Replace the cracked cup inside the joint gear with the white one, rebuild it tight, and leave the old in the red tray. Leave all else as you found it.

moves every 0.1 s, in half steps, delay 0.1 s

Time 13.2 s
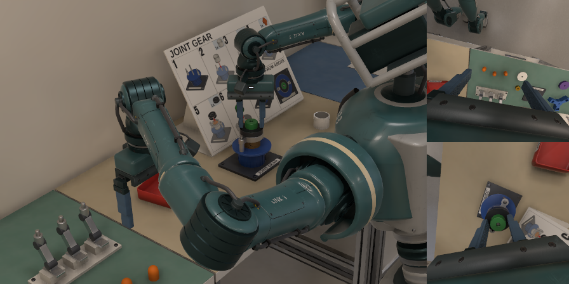C531 R514719636500600500405500531040e587655655 L466688504501600500436500423110e496649437

R500500500500620500500
R500500500500620500500e498484495
R500500500500620500500
R500500500501620498500
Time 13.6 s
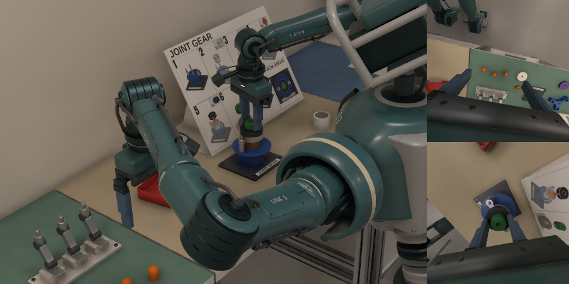C531 R514719636500600499464500593040e587652654 L466688504501600500436500423110e496649437

R500500500500620500500
R500500500502620501500e498478492
R500500500500620500500
R500498500500620500500
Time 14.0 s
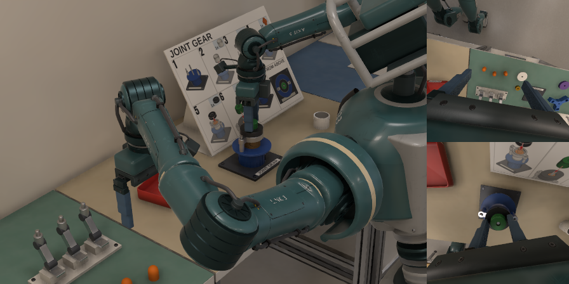C531 R514719636499600500559501581040e586648652 L466688504501600500436500423110e496649437

R501500503501622498500
R500500500501622498500e496476486
R500500500500620500500
R500498500500620500500
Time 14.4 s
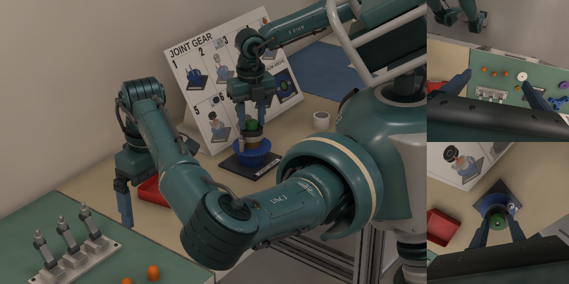C531 R514719636500600500599500515040e585644650 L466688504501600500436500423110e496649437

R500500500500620500500
R500500500500620500500
R500500500500620500500e492470480
R500500500500612500460
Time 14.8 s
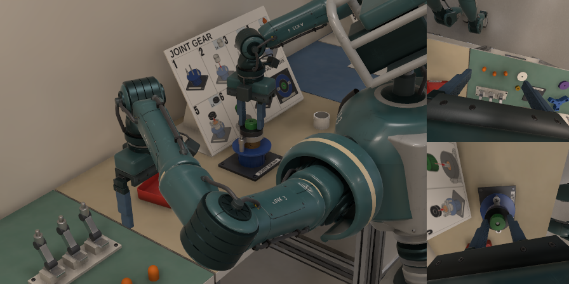C531 R514719636500600500566500425040e584639647 L466688504501600500436500423110e496649437

R500498500500572500500
hold
hold
R502500501501492498500
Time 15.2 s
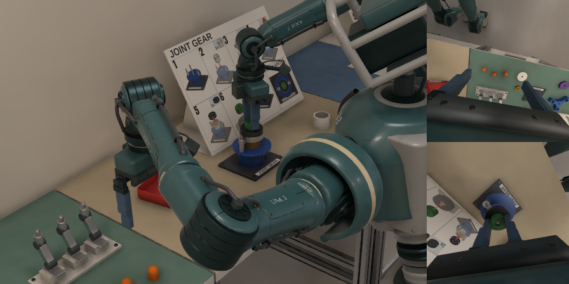C531 R514718637500600500539500408029e584637645 L466688504501600500436500423110e496649437

R501500498500450500500
R501500498500406500500
R501500498500384500500
R501500498500378500500
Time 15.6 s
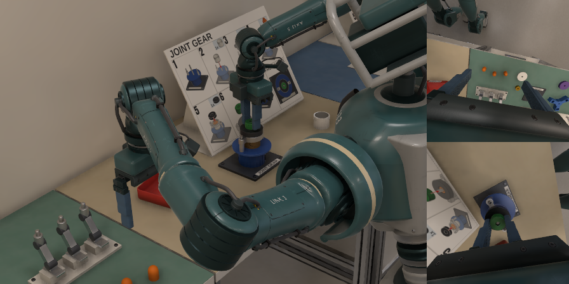C531 R514718637500600500583501444029e585640648 L466688504501600500436500423110e496649437

R501500498500378500500
R501500498500380500500
R501500498500380500500e502518510
R501500498500378500500
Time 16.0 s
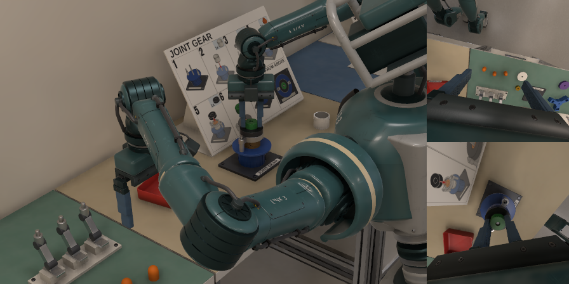C531 R514718637499600500598500518029e586645651 L466688504501600500436500423110e496649437

R501500498500378500500
R501500498500380500500
R501500498500380500500e499516506
R499500497500380500500
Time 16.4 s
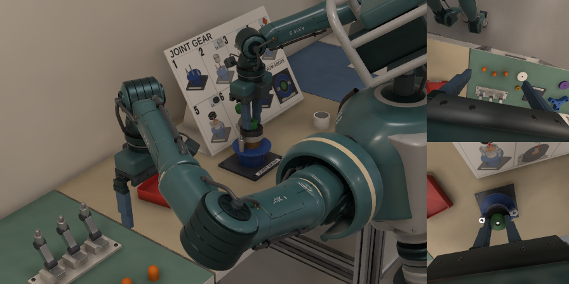C531 R514718637499600500547500588029e587650653 L466688504501600500436500423110e496649437

R499500497500378500500
R499500497500378500500
R499500497500380500500e498514504
R499500497500380500500
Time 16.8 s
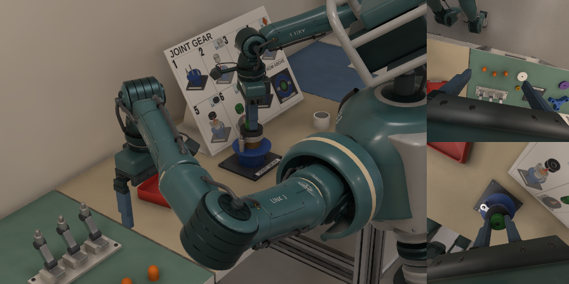C531 R514718637500600500461500592029e587653654 L466688504501600500436500423110e496649437

R499500497500380500500
R499500497500378500500e499508502
R499500497500378500500
R500500496500380500500
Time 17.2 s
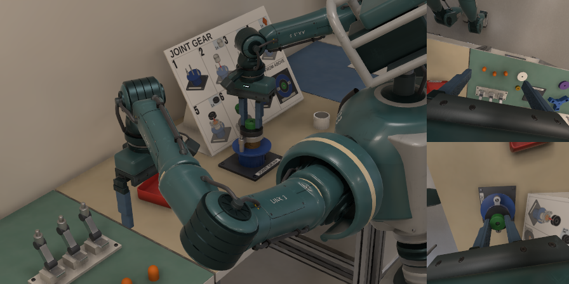C531 R514718637500600500401500517029e587656655 L466688504501600500436500423110e496649437

R500500496500380500500
R500500496500378500500
R500500496500378500500e497508501
R500500496500380500500
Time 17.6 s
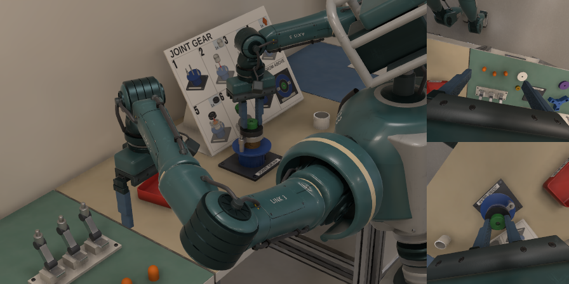C531 R514718637500600500418500443029e587659656 L466688504501600500436500423110e496649437

R500500496500380500500
R500500496500386500500
R500500496500428500500
R502500496500474500500
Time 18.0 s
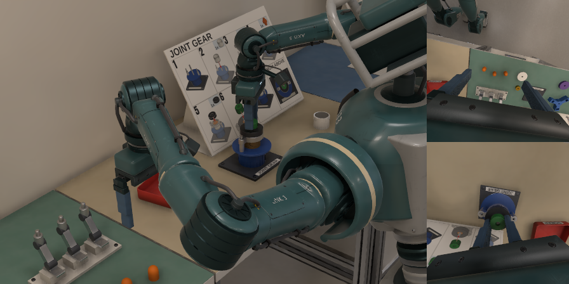C531 R514718637500600500487500401029e587661656 L466688504501600500436500423110e496649437

hold
hold
R500500496500500500511
hold
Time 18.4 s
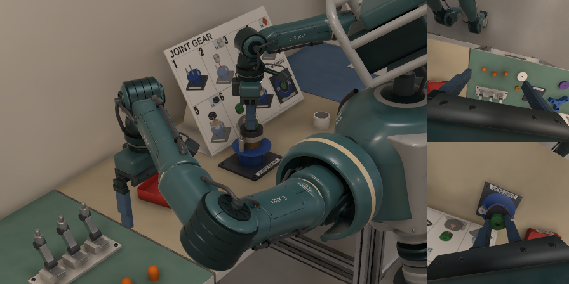C531 R514718636500600500492500400036e587661656 L466688504501600500436500423110e496649437

R501500498
hold
R499500502500508500500e501490498
R500500500500550500500
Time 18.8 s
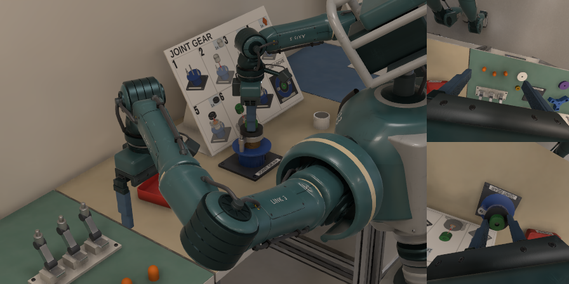C531 R514718637500600500490500401040e587660656 L466688504501600500436500423110e496649437

R500500500500594500500
R500500500500616500500
R500500500500620500500
R500500500500620500500e497486496
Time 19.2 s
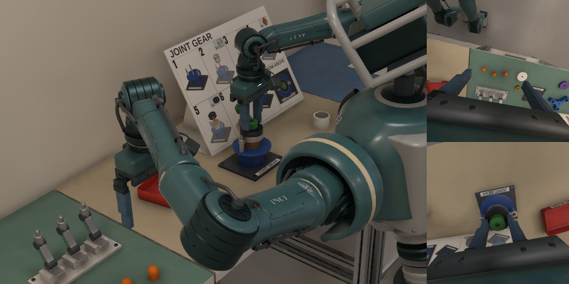C531 R514718636500600500423500436040e587659656 L466688504501600500436500423110e496649437

R500500500500620500500
R500500500500622500500
R500500500500622500500e500484496
R500500500500620500500
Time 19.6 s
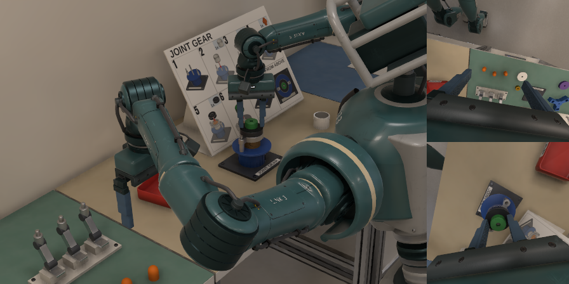C531 R514718636500600500405500531040e587656655 L466688504501600500436500423110e496649437

R498498499500620500500
R500500500500620500500
R500500500500620500500e500484496
R500500500500620500500
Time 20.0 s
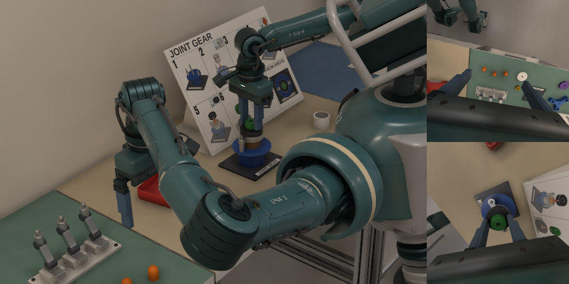C531 R514718636500600500464500593040e586653654 L466688504501600500436500423110e496649437

R500500500500620500500
R499500502500620500500
R500500500500620500500e496480491
R502500501501622498500
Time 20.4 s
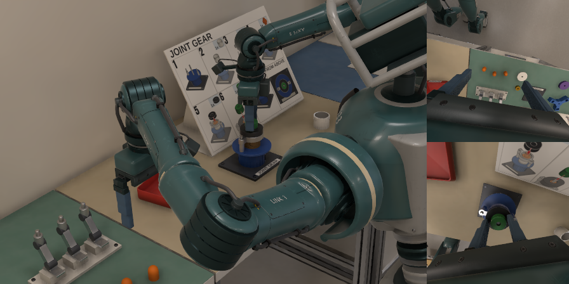C531 R514718637500600500540501592040e586650653 L466688504501600500436500423110e496649437

R500498500501622498500
R500500500502620501500
R500500500502620501500e498478490
R502500501500620500500
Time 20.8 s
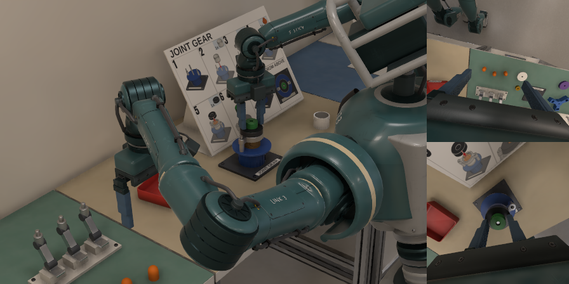C531 R514718636500600500597500526040e586646651 L466688504501600500436500423110e496649437

R499498502500620500500
R500500500500620500500e494474486
R500500500500620500500
R500500500500620500500
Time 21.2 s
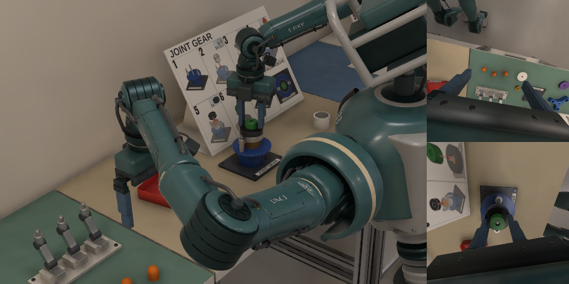C531 R514718637500600500581500441040e585640648 L466688504501600500436500423110e496649437

R500500500500612500460
R500500500500572500500
hold
R500500500500504500500
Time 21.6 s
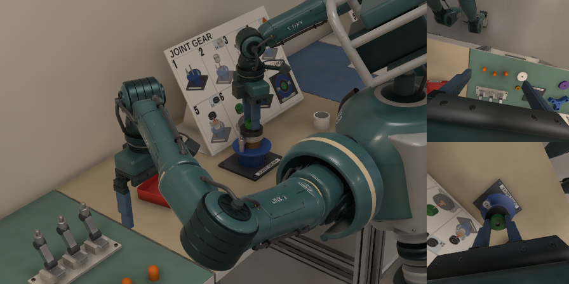C531 R514718637500600500539500408030e584637646 L466688504501600500436500423110e496649437

hold
hold
R500500500500492500500
R501500498500450500500
R501500498500404500500
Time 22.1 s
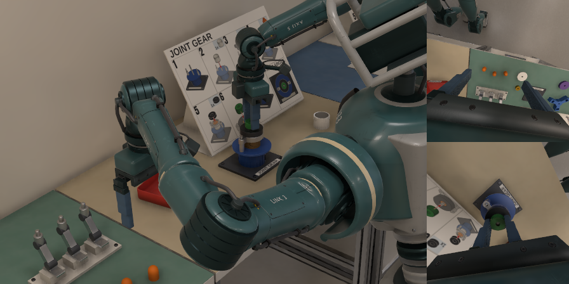C531 R514718637500600500552501415029e584638647 L466688504501600500436500423110e496649437

R501500498498384499500
R501500498498380499500e503520511
R501500498500380500500
R501500498500380500500
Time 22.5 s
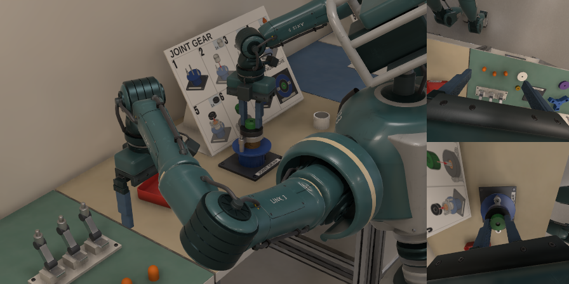C531 R514718637500600500597500474029e586643650 L466688504501600500436500423110e496649437

R501500498498378499500
R501500498500378500500
R501500498500380500500
R501500498498380499500e499514506
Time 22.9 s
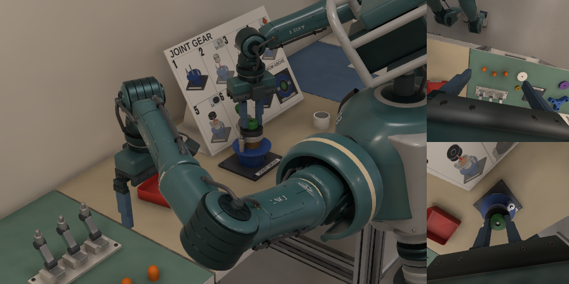C531 R514718637499600500581500559029e586648652 L466688504501600500436500423110e496649437

R501500498500380500500
R501500498500380500500
R501500498500378500500
R501500498500378500500
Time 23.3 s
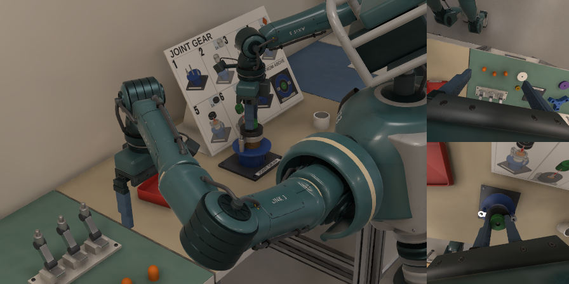C531 R514718637499600500493500600029e587652654 L466688504501600500436500423110e496649437

R501500498500380500500e498514504
R501500498500380500500
R501500498500380500500
R501500498500380500500e499508502
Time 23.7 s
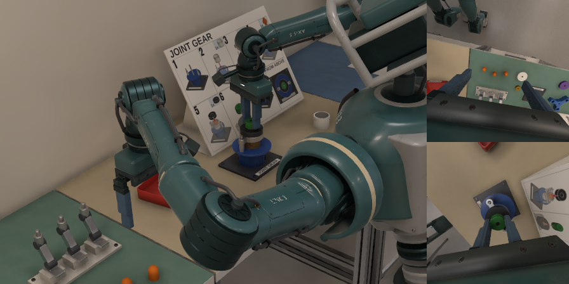C531 R514718637500600500418500558029e587655655 L466688504501600500436500423110e496649437

R499500497500378500500
R499500497500378500500
R499500497500380500500
R499500497500380500500
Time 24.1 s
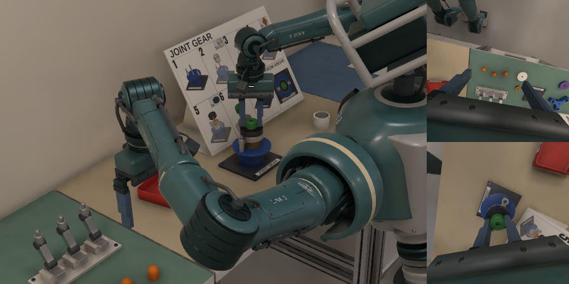C531 R514718637500600500404500473029e587658656 L466688504501600500436500423110e496649437

R499500497500380500500e499508502
R499500497500380500500
R499500497500378500500
R499500497500386500500
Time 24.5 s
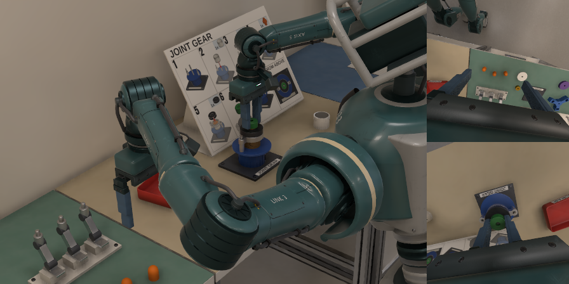C531 R514718637500600500461500408029e587660656 L466688504501600500436500423110e496649437

R499500497498428499500
hold
R499500497500496500500
hold
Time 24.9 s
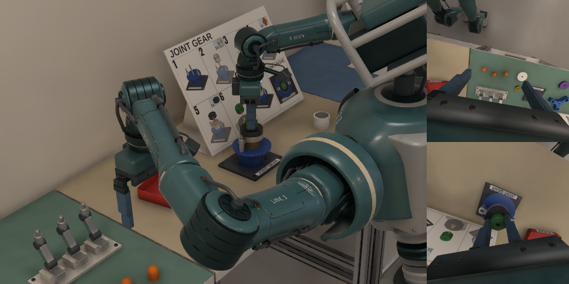C531 R514718637500600500492500400029e587661656 L466688504501600500436500423110e496649437

R499500497500500500511
hold
hold
R500500500
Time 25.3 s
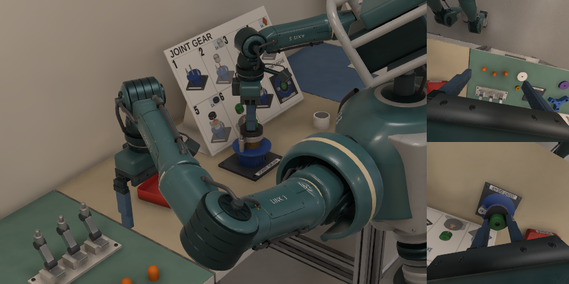C531 R514718636500600500492500400040e586661656 L466688504501600500436500423110e496649437

R500500500500510500500
R500500500500550500500e501490498
R500500500500594500500
R500500500500616500500
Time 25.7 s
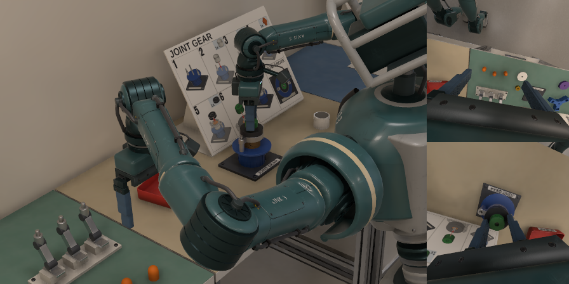C531 R514718636500600500468500405040e587660656 L466688504501600500436500423110e496649437

R500500500500620500500e499490497
R500500500500620500500
R500500500500622500500
R500500500500622500500e500482496
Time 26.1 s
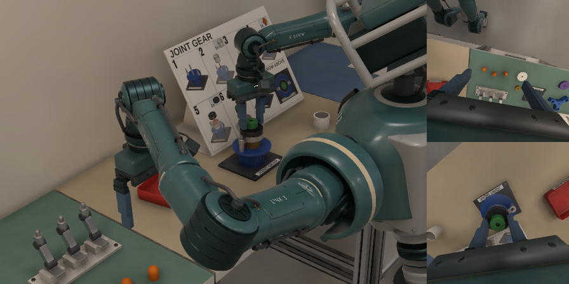C531 R514718636500600500403500476040e587658655 L466688504501600500436500423110e496649437

R500500500500620500500
R500498500500620500500
R500500500500620500500
R499500502500620500500
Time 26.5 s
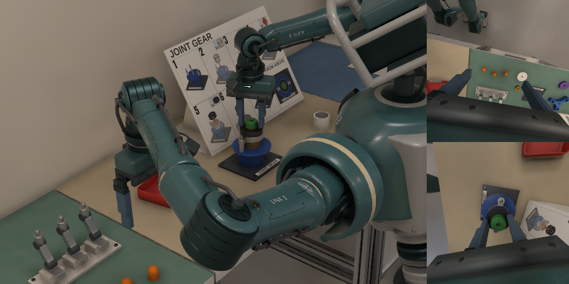C531 R514718636500600500414500551040e587655655 L466688504501600500436500423110e496649437

R500500500500620500500e500484496
R500498500500620500500
R500500500501620498500
R502500501501620498500e498480492
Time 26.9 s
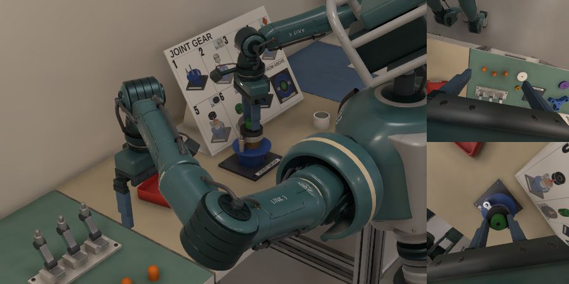C531 R514718636500600499485501599040e586652654 L466688504501600500436500423110e496649437

R500500500502622501500
R500500500502622501500
R500500500500620500500
R500500500500620500500e497478489
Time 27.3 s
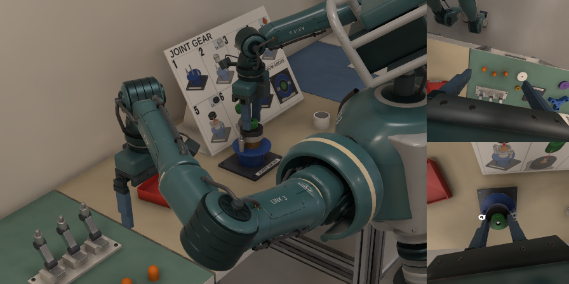C531 R514718636500600500568500573040e586648652 L466688504501600500436500423110e496649437

R500500500500620500500
R500500500500620500500
R500500500500620500500
R500500500500620500500
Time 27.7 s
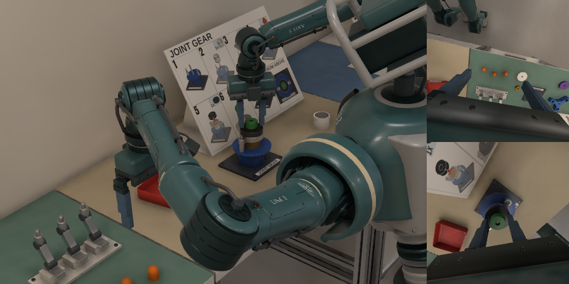C531 R514718636500600500600500493040e586643650 L466688504501600500436500423110e496649437

R500500500500620500500e494474486
R502500501501620498500
R500498500500612500460
R500500500500572500500
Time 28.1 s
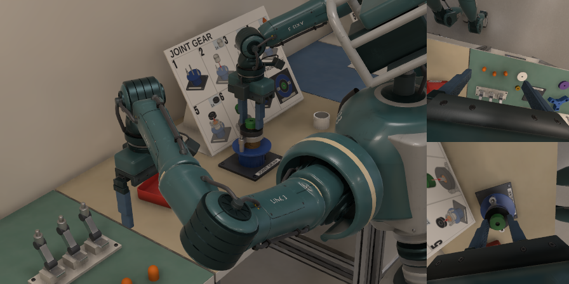C531 R514718636500600500558500419040e584638647 L466688504501600500436500423110e496649437

hold
R500500500
R500500500500500500500
hold
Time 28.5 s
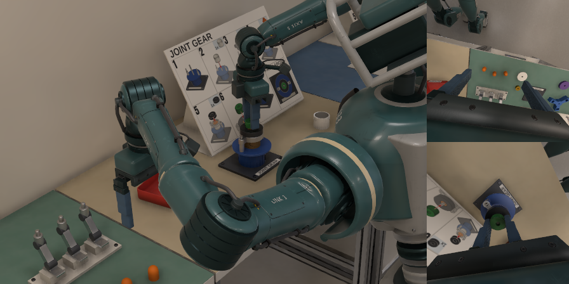C531 R514718637500600501539501408029e584638646 L466688504501600500436500423110e496649437

R500500500500492500500
R501500498498450499500
R501500498498406499500
R501500498500384500500
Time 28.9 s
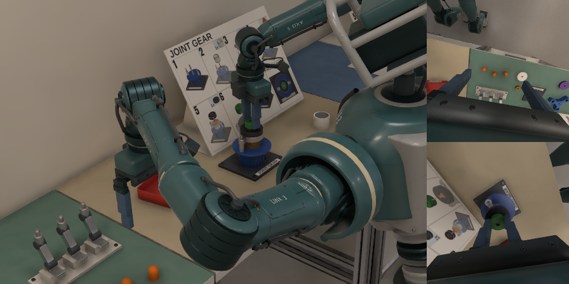C531 R514718637500600500576500435029e585640648 L466688504501600500436500423110e496649437

R501500498500380500500e505520512
R501500498498380499500
R501500498498380499500
R501500498500378500500
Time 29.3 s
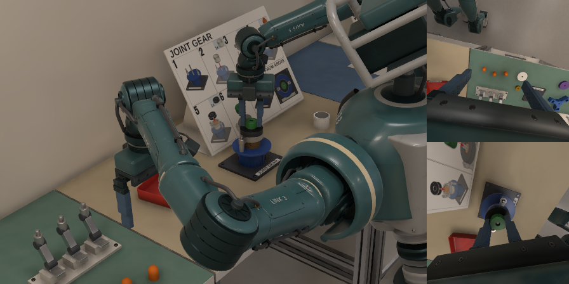C531 R514718637500600500600500507029e586645651 L466688504501600500436500423110e496649437

R501500498500378500500
R501500498498380499500e501516507
R501500498498380499500
R501500498500380500500
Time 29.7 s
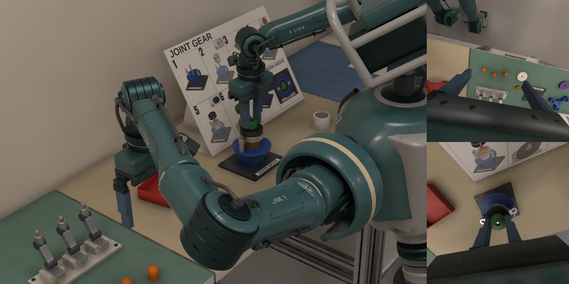C531 R514718637500600500547500588029e586649653 L466688504501600500436500423110e496649437

R499500497500380500500
R499500497500378500500e498512504
R499500497500378500500
R499500497500380500500
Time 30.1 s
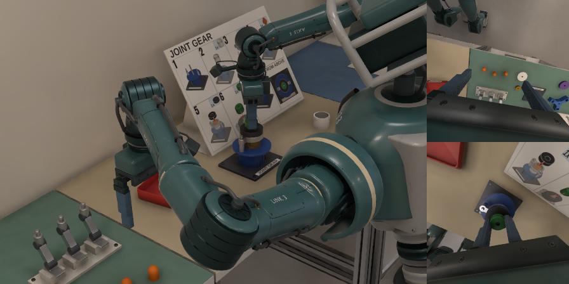C531 R514718637500600500471500596029e587652654 L466688504501600500436500423110e496649437

R499500497500380500500
R499500497500380500500
R499500497500380500500e499508502
R499500497500378500500
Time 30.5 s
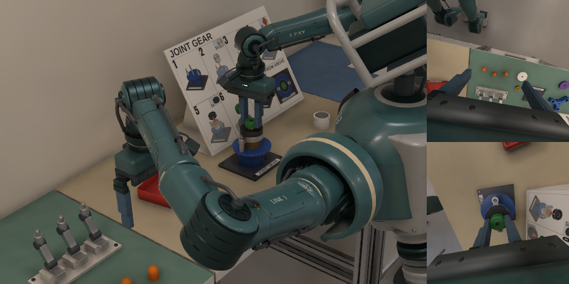C531 R514718637500600500408500539029e587656655 L466688504501600500436500423110e496649437

R499500497500378500500
R499500497498380499500
R499500497498380499500
R499500497500380500500e497506501
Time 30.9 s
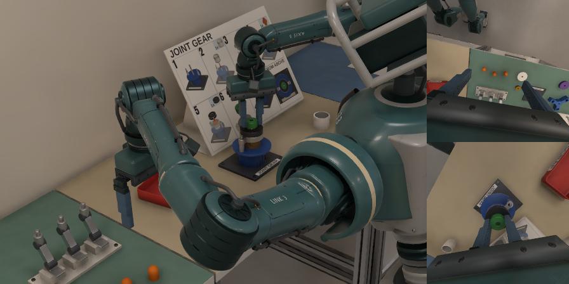C531 R514718637500600500412500452029e587659656 L466688504501600500436500423110e496649437

R499500497500378500500
R499500497498378499500
R499500497498388499500
R499500497500430500500
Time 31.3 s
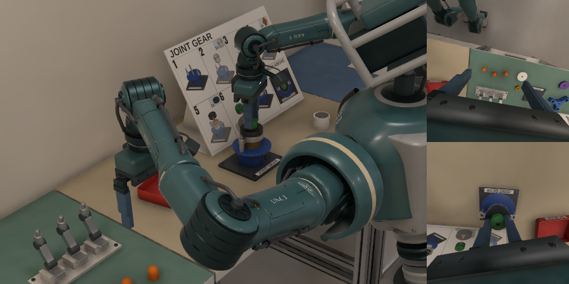C531 R514718637500600500487500401029e587661656 L466688504501600500436500423110e496649437

R499500497500474500500
hold
hold
R499500497500500500511
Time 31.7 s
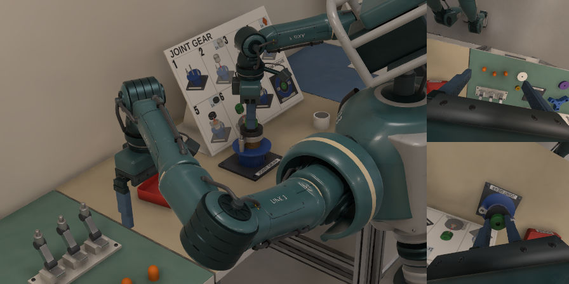C531 R514718637500600500492500400029e587661656 L466688504501600500436500423110e496649437

hold
hold
hold
R502500501500508500500
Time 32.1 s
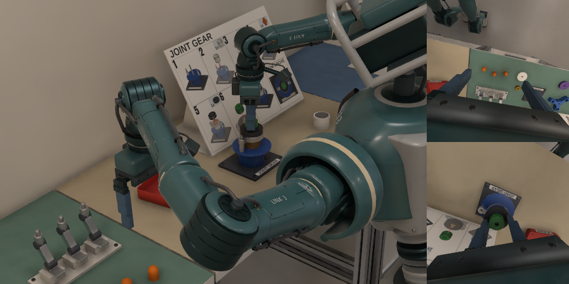C531 R514718636500600500491500400040e586661656 L466688504501600500436500423110e496649437

R500500500500544500500e501490498
R500500500500584500500
R500500500500604500500
R500500500500606500500
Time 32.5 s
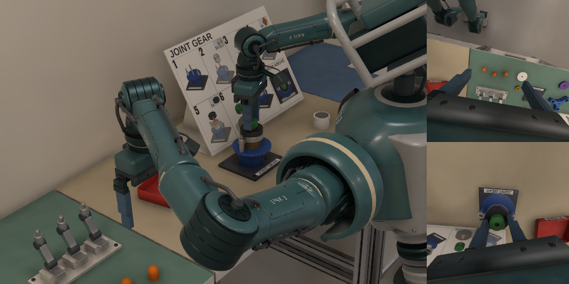C531 R514718636500600500444500417040e587660656 L466688504501600500436500423110e496649437

R500500500500606500500e497488496
R500500500500608500500
R500500500500608500500
R500500500500606500500
